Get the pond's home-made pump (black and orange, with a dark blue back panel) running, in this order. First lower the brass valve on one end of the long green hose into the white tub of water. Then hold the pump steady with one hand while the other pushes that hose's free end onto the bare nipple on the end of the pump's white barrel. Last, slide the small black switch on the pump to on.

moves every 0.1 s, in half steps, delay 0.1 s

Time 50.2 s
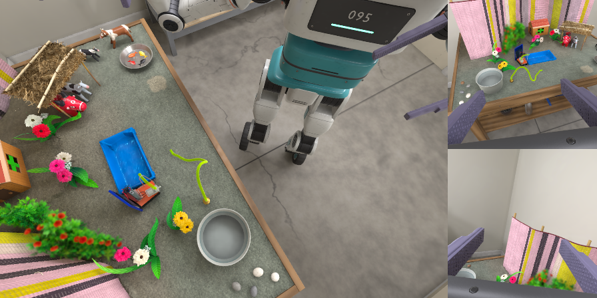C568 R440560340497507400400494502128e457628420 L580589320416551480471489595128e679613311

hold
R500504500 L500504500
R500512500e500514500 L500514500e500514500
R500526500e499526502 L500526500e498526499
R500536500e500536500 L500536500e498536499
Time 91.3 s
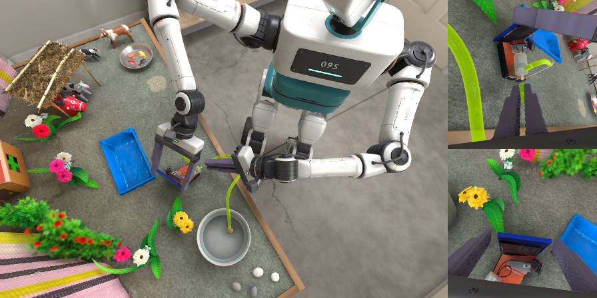C568 R457671294469576443413502550104e459590399 L486682309418552522463421550008e616649304

R515476540489480479500
R515484537487478478500 L500500500
R517488529489482479500
R512494513495490488500
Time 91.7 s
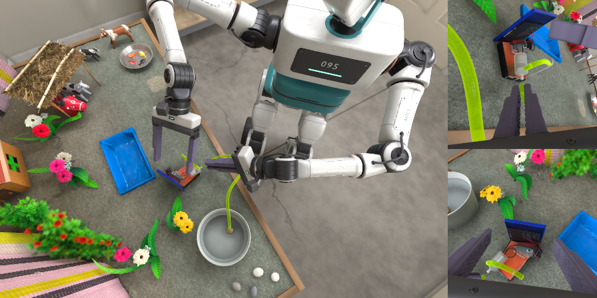C568 R461664303487574434409517537104e453605420 L486682309418552522463421550008e616649304

R505500504500496497500
hold
L500500500
R494502495502506504500
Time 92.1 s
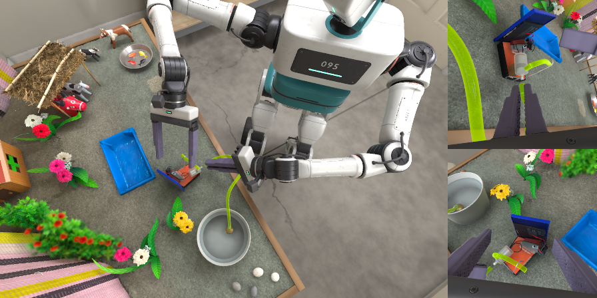C568 R462663305494573432408523532104e451614424 L486682309418552522463421550008e616649304

R486508480508514512500 L498500499
R485514468513518519500
R488518463513520522500
R486520464510518519500 L498500499
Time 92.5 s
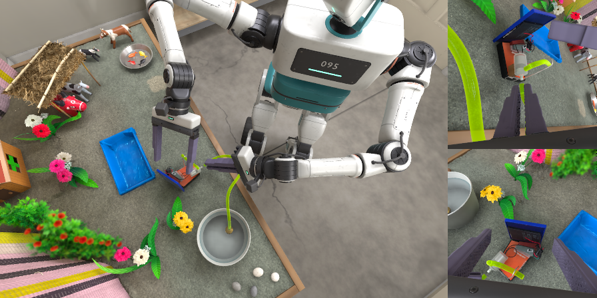C568 R460665301482576437410513541104e454599415 L486682309418552522463421550008e616649304

R487526467505510512500 L498498499
R484534473503504505500 L498498499
R483538474
R487532478 L498500499
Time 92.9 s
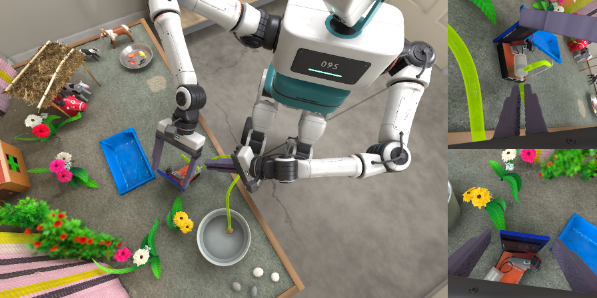C568 R457671293469577444413501550104e460590398 L485682309418552522463421550008e615649304

R494516489
hold
R500500500
R500500500500500500460
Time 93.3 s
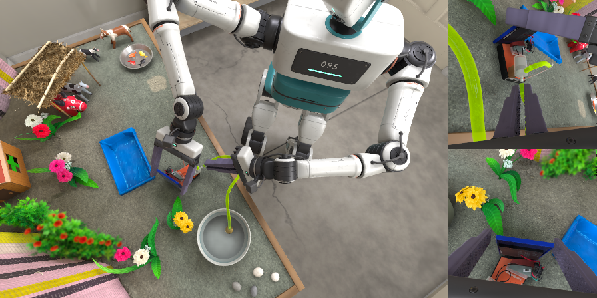C568 R455675291469577444413501550104e460591394 L485681309418552522463421550008e615649304

R500500500500500500460
R500500500500500500460
hold
R500500500500500500466
hold
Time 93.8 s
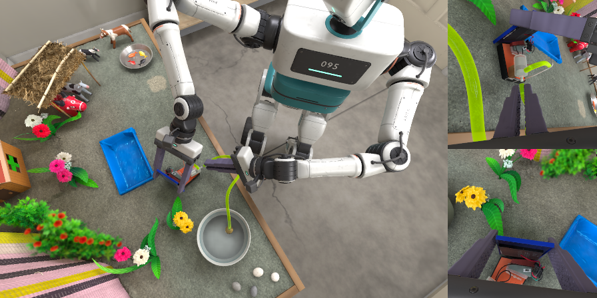C568 R455675290469577444413501550079e460591394 L485682309418552522463421550008e615649304

hold
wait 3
L497498497
L494498498
L493498496
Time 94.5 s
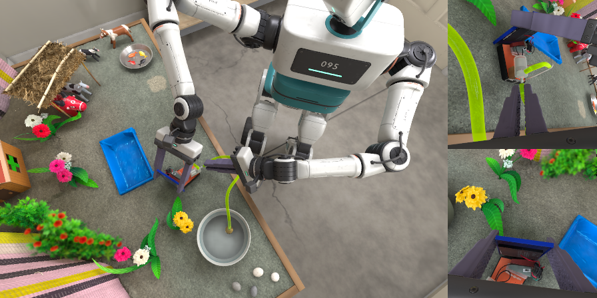C568 R455675290469577444413501550079e460591394 L485681309418552522463421549008e614649305

L493500496
L491500495
L490500494
L487498491
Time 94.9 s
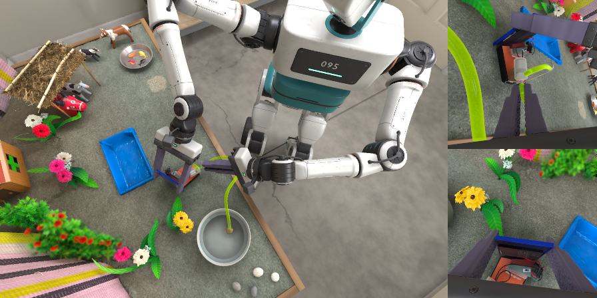C568 R455675290468576444413501550079e460591394 L483681308418553523463421550008e613649305

L485498490
L485498490
L484498488
R507504504500500497500 L485498490
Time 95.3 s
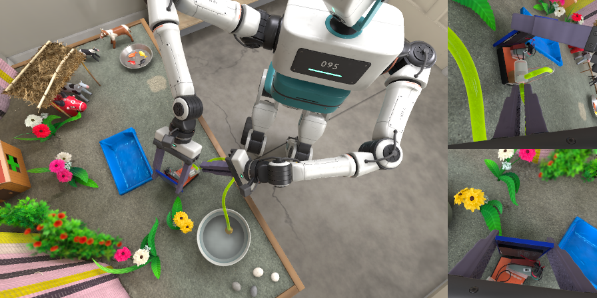C568 R454675290468576444413501550079e460591394 L481681307418553523463422550008e610649306

L485498490
hold
hold
hold
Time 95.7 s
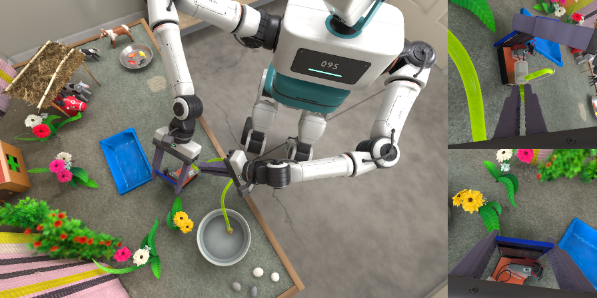C568 R454674290467576443414500550079e460591394 L481682306419553524463422550008e608649307

L498498496
L506498500
L512498505
L515498508
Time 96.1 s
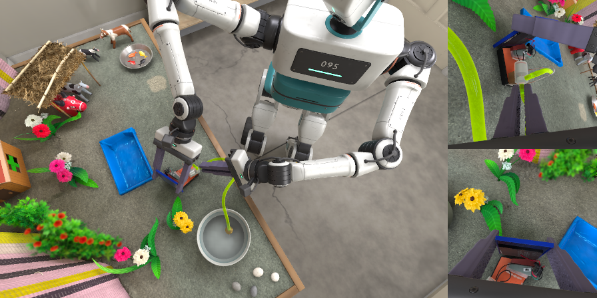C568 R455675290469576444413501550079e460591394 L482682307418553522463421550008e610649306

hold
L505498504
hold
hold
L503500503500500500520
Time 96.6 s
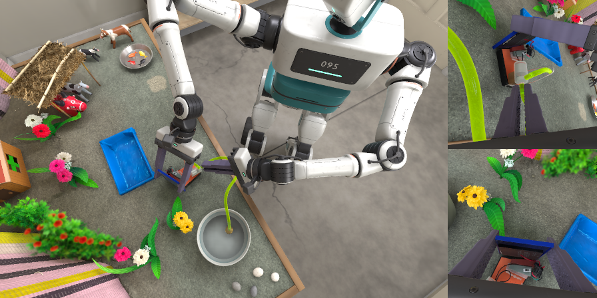C568 R456675291470577444413502550079e459592395 L483681308418552522463421550008e613649305

hold
hold
hold
L504498498
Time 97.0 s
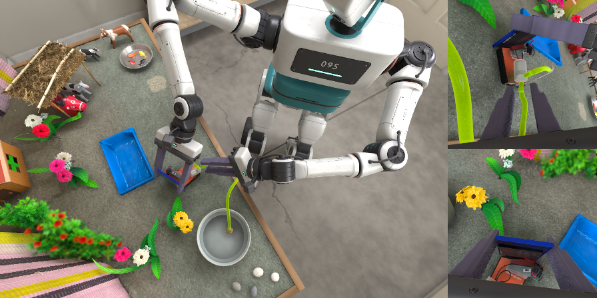C568 R455675291469577444413502550079e460592394 L483681308417552521463421550028e613648305

R498498499 L518482492
R497496497 L533466487
R495496496 L546456484
R494496498 L550452485
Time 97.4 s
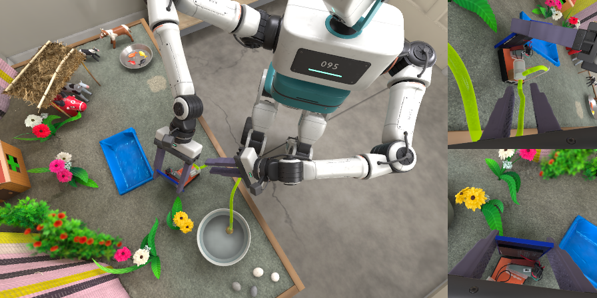C568 R455675290469576444413502550079e459592394 L488676306417552521463421549028e617647303

R488496495 L556446485
R481496491500502500500 L561442485500502500540
R471496488500504500500 L561444485496502499540
R461496484500504500500 L557452481491500498540
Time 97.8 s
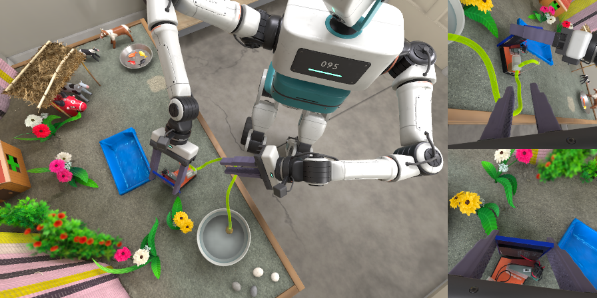C568 R451674289468577444414501551079e459592394 L501664302417552521463422550028e629641300

R449498479500504500500 L547464477483498495540
R442500475500506500500 L538474472474496496540
R440498474500508500500 L534482471468496494537
R439498476500508500500 L532484470467496492500
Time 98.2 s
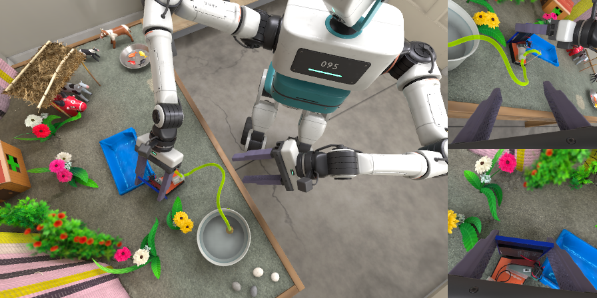C568 R438674283466577446417502555079e459594389 L512656296419558508459434563090e640631298

R437498474499506502500 L531482468468496494500
R437498474499506502500 L529482467468496494500
R439498476500506500500 L529482467467496492500
R443500477500506500500 L529482470467494492500
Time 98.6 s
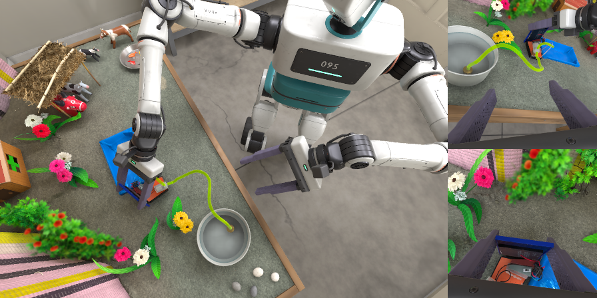C568 R426674278463577447419501559079e459597384 L518653290422562493454451574090e644625298

R458504487 L531482468466494494500
R476506497499502502519 L528484468470496495500
R490504502 L516488482481498497500
R496502502500502500500 L505496494
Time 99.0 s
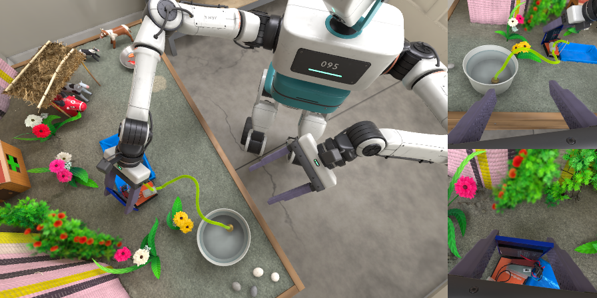C568 R418675275462576448420501561079e459600380 L524649283425561475450472582090e649618300

R499502502
hold
hold
hold
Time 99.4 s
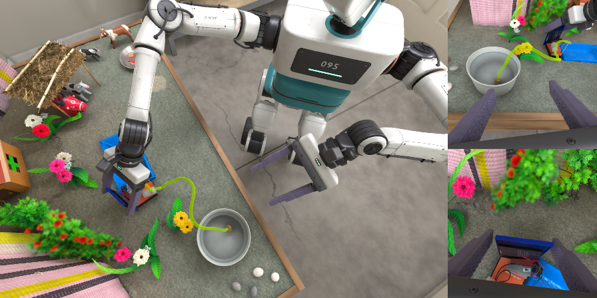C568 R418675276461577448421501561098e459600380 L524649283425561474450473582090e649618300

hold
hold
hold
R517466523
R529438549500498500472
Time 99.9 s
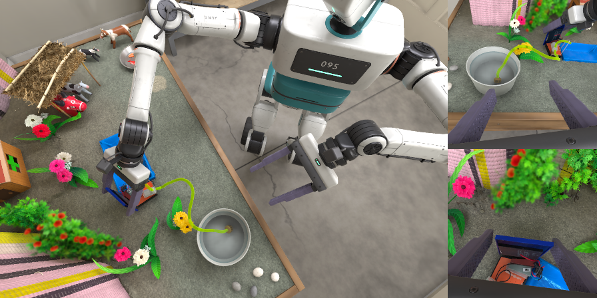C568 R418675276461577449421501561098e459600380 L524649283425561474450473582090e649618300

R507456565502492501500
R476502567506486500500
R469536547504488498500
R479546524501494498500
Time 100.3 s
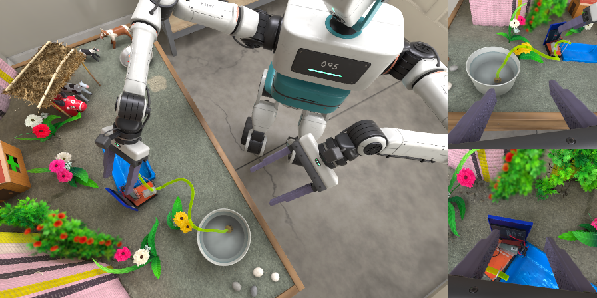C568 R417670290466577447416501555070e455600397 L524649283425561474450473582090e649618300

R489550506
R494550498502498501500e494520489 L500500500
R497532497
R498510499500500500500
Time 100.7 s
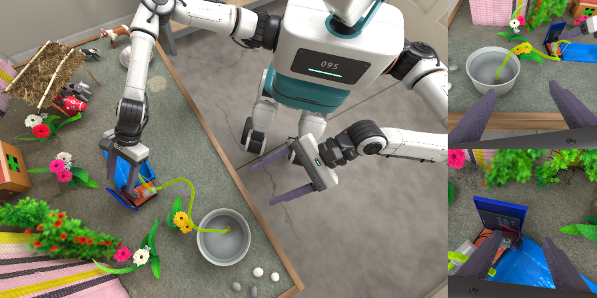C568 R416680291466578447415500553070e453603397 L524649283425561474450473582090e649618300

hold
hold
R497506495
R494512489
